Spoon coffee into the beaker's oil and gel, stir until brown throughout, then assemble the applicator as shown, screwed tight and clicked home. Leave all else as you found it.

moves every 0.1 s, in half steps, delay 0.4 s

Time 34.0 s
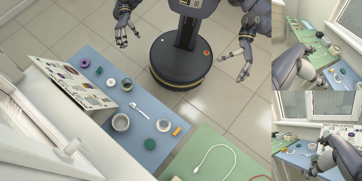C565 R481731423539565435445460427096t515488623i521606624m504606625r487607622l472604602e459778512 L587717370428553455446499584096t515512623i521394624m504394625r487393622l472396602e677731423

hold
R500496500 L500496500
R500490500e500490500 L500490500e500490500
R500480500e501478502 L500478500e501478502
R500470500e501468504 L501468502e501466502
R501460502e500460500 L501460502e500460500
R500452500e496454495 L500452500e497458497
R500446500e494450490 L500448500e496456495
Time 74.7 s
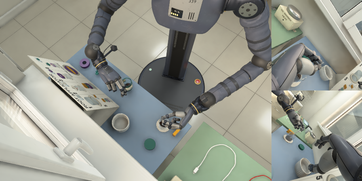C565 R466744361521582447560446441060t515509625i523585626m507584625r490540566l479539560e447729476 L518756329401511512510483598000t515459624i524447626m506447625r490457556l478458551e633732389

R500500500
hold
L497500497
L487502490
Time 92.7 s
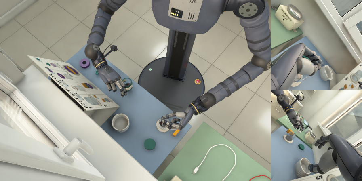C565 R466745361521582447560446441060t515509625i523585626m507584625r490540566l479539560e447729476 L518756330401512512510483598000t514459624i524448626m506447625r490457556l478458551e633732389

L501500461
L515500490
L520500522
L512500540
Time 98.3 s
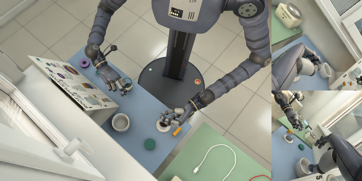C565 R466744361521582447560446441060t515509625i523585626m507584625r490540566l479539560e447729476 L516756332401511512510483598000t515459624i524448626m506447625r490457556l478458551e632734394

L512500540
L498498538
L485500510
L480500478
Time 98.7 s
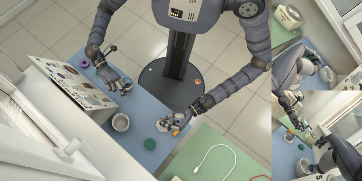C565 R466745360521582447560446441060t515509625i523585626m507584625r490540566l479539560e447729476 L517756327401511512510483598000t515459624i525448625m507447625r490457556l478458551e632732388

L489500461
L502500462
L515500490
L519500520
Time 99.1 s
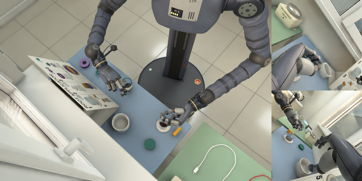C565 R466744361521582447560446441060t515509625i523585626m507584625r490540566l479539560e447729476 L517756332401511512510483598000t515459624i525448625m507447625r490457556l478458551e632734395

L512500540
L499498539
L485500510
L480500478
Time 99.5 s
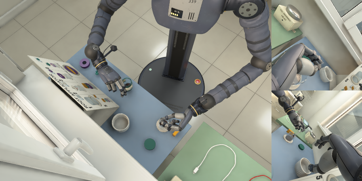C565 R466745360521582447560446441060t515509625i523585626m507584625r490540566l479539560e447729476 L517756327401511512510483598000t515459624i525448625m507447625r490457556l478458551e632733388

L489500461
L502500462
L515500490t502488496i498505499
L519500520
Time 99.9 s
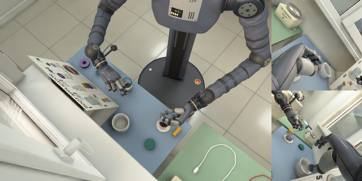C565 R466744361521582447560446441060t515509625i523585626m507584625r490540566l479539560e447729476 L516756332401511512510483598000t515459624i525448625m507447625r490457556l478458551e632734395

L512500540
L499498539
L487500510
L480500478
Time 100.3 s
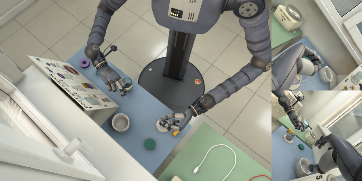C565 R466745360521582447560446441060t515509625i523585626m507584625r490540566l479539560e447729476 L517756327401511512510483598000t515459624i524448626m507447625r490457556l478458551e632733388

L489500461i498506497
L502500462
L515500490
L519500520
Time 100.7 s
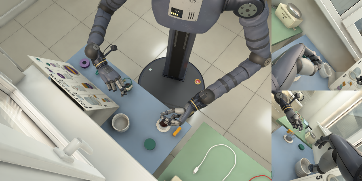C565 R466744361521582447560446441060t515509625i523585626m507584625r490540566l479539560e447729476 L517756332401511512510483598000t515459624i524448626m507447625r490457556l478458551e632734395

L508500531
L495500526
L493500514
hold
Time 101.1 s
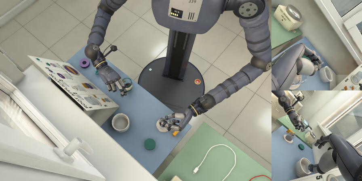C565 R466745360521582447560446441060t515509625i523585626m507584625r490540566l479539560e447729476 L517756327401511512510483598000t515459624i523448625m507447625r490457556l478458551e632733388

hold
hold
L493500494
L486500486
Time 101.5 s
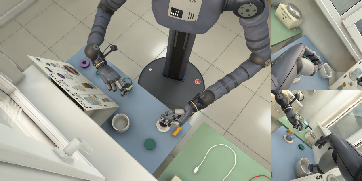C565 R465745361521582447560446441060t515509625i523585626m507584625r490540566l479539560e447729476 L517756332401512512510483598000t515459624i523448625m507447625r490457556l478458551e632734394

L491500471
L504500466
L515500490
L519500520
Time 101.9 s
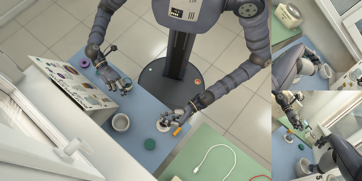C565 R466744361521582447560446441060t515509625i523585626m507584625r490540566l479539560e447729476 L516756331401511512510483598000t515459624i523448625m507447625r490457556l478458551e632734393

L511500539
L499498539
L486500512
L481500480
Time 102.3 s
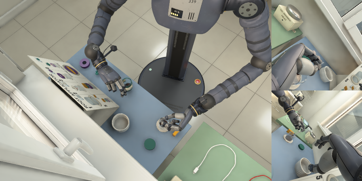C565 R466745360521582447560447441060t515509625i523585626m507584625r490540566l479539560e447729476 L517756327401511512510483598000t515459624i523448625m507447625r490457556l478458551e632733388

L488500460
L501500461
L515500490
L520500522
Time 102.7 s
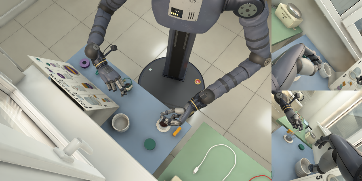C565 R466744361521582447560446441060t515509625i523585626m507584625r490540566l479539560e447729476 L517756332401511512510483598000t515459624i523448625m507448625r490457556l478458551e632734395

L512500540
L498498538
L485500510
L481500480
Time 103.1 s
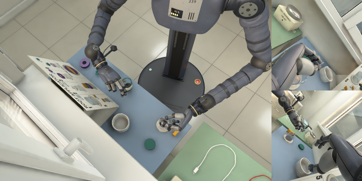C565 R466745360521582447560446441060t515509625i523585626m507584625r490540566l479539560e447729476 L517756327401511512510483598000t515459624i523448625m507448625r490457556l478458551e632733388

L491500461
L502500462
L513500490
L519500520
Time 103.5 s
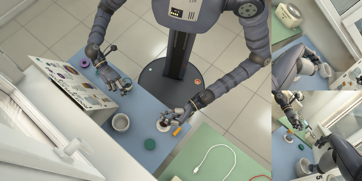C565 R466744361521582447560446441060t515509625i523585626m507584625r490540566l479539560e447729476 L516756332401511512510483598000t515459624i523448625m507448625r490457556l478458551e632735395

L511500539t500488495i499506498m499506497
L498500538
L486500512
L481500480
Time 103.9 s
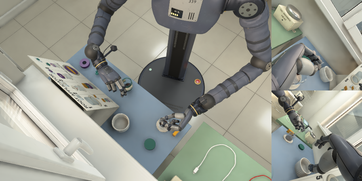C565 R466745360521582447560446441060t515509625i523585626m507584625r490540566l479539560e447729476 L517756327401511512510483598000t515459624i523448625m507448625r490457556l478458551e632733388

L491500461
L502500462
L515500490
L519500520
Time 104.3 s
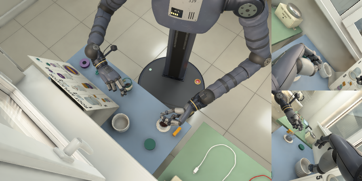C565 R466744361521582447560446441060t515509625i523585626m507584625r490540566l479539560e447729476 L516756332401511512510483598000t514459624i524448625m506447625r490457556l478458551e632735395

L511498539
L498498538
L486500512
L481500480
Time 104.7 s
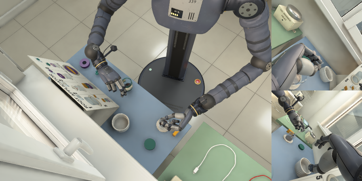C565 R466745360521582447560446441060t515509625i523585626m507584625r490540566l479539560e447729476 L517756327401511512510483598000t514459624i524448625m506447625r490457556l478458551e632733388

L489500461
L502500462
L515500490
L519500520
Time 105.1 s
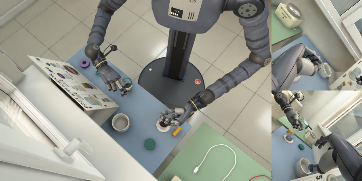C565 R466744361521582447560446441060t515509625i523585626m507584625r490540566l479539560e447729476 L517756332401511512510483598000t514459624i524448625m506447625r490457556l478458551e632735395

L508500531
L496498523
L491488506
L494474490e496502500
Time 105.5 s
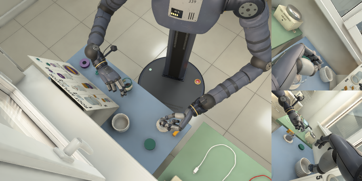C565 R466745360521582447560446441060t515509625i523585626m507584625r490540566l479539560e447729476 L517756327401511512510483598000t514459624i524448625m506447625r490457556l478458551e632733388

L498460490
L500448496e499502509
L501444502t502488496e498504512
L500448500e497504510
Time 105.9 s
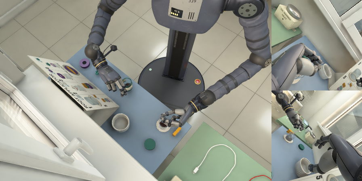C565 R466745361521582447560446441060t515509625i523585626m507584625r490540566l479539560e447729476 L517754331401511512510483598000t514459624i524448625m506447625r490457556l478458551e632734393

L500462500e498504505
L500476500e499502503
L500488500e498500501
hold
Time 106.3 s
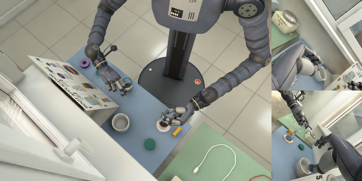C565 R466745361521582447560446441060t515509625i523585626m507584625r490540566l479539560e447729476 L517743330401512512510483598000t515460624i524448625m506447625r490457556l478458551e632735395

hold
hold
L498486501488508487500
L494470502476518473500
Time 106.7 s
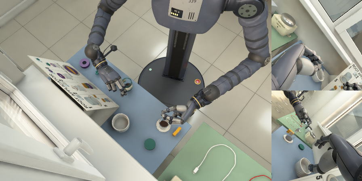C565 R466744361521582447560446441060t515509625i523585626m507584625r490540566l479539560e447729476 L517739330401512512510483598000t515460624i524448625m506447625r490457556l478458551e631735396

L490466502464528463500
L486474503456538455500
L483484507450546451500
L482494509447550450500
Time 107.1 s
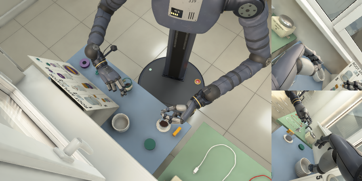C565 R466744361521582447560446441060t515509625i523585626m507584625r490540566l479539560e447729476 L517737330403518515513488598000t515459624i524448625m506447625r490457556l478458551e632734394

L482502509447552454500
L480506510446556457500
L479510513446558462500
L480514515446560463500
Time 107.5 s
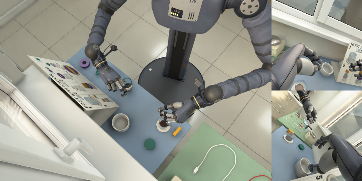C565 R466745361521582447560446441060t515509625i523585626m507584625r490540566l479539560e447729476 L514734332422556528541512590000t515459624i524448625m506447625r490457556l478458551e636722373

L479516517449564464500
L479518517450564466500
L481522516449566471500
L481526516452568472500
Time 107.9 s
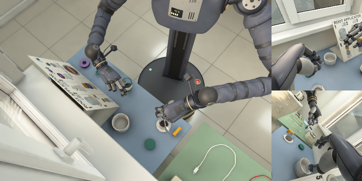C565 R466745361521582447560446441060t515509625i523585626m507584625r490540566l479539560e447729476 L511737334455586525578524557000t515459624i524448625m506447625r490457556l478458551e632707354

L483528518453570474500
L483530518455572473500
L483532518457572474500
L485532517458574476500e435472479
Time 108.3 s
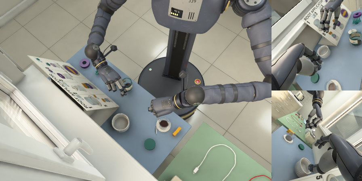C565 R466745361521582447560446441060t515509625i523585626m507584625r490540566l479539560e447729476 L509741337482598506598517512000t515459624i524448625m506447625r490457556l478458551e620699343

L488536518460574475500
L489538515464576474500
L489540515466576475500
L491542515468578474500
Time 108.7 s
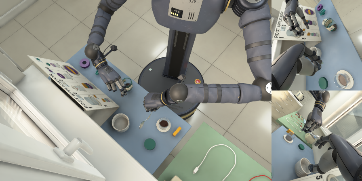C565 R466745361521582447560446441060t515509625i523585626m507584625r490540566l479539560e447729476 L505749339498597474587489453000t515459624i524448625m506447625r490457556l478458551e606694337

L491546515472578473500
L492548512474578472500
L493552509478576472500
L494552507482570471500e434494514
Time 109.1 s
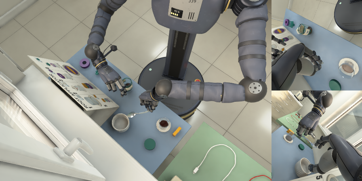C565 R466745361521582447560446441060t515509625i523585626m507584625r490540566l479539560e447729476 L503757342493587450545458421000t515459624i524448625m506447625r490457556l478458551e592689334

L496548506486556476500
L499540503491540482500
L501534502496520491500
L502528499
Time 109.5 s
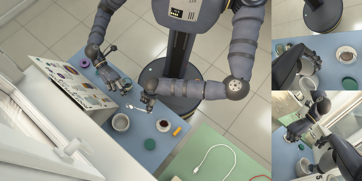C565 R466745361521582447560446441060t515509625i523585626m507584625r490540566l479539560e447729476 L500768344479579443487440421000t515459624i524448625m506447625r490457556l478458551e577689336

L500528500
L500526500
L500516500
hold
